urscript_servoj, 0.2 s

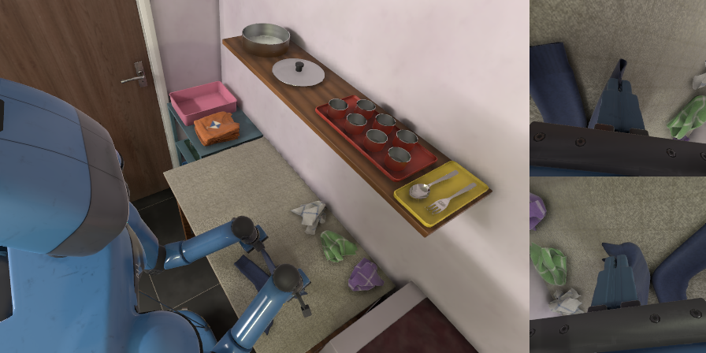R joints -15 7 122 -4 -107 -81, 504 -122 136, 38 2 -93, -92 -6 -38, 2. L joints -19 2 116 -8 -97 -70, 494 107 77, 38 2 -93, 93 5 38, 3. Torso joints 666. Base. Camera 136 -359 1147, 39 54 -75, 85 -52 7
servoj([-0.2566, 0.1162, 2.1270, -0.0781, -1.8602, -1.4130]) # right
rq_move(250) # right
servoj([-0.3321, 0.0386, 2.0185, -0.1471, -1.6972, -1.2281]) # left
rq_move(247) # left
set_torso([0.666])
set_base([0.000, 0.000, 0.0000])

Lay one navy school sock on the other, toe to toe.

servoj([-0.2717, 0.0525, 2.1889, -0.0871, -1.8217, -1.3987]) # right
rq_move(252) # right
servoj([-0.3502, -0.0132, 2.0621, -0.1662, -1.6507, -1.2111]) # left
rq_move(253) # left
set_base([0.000, 0.000, 0.0001])
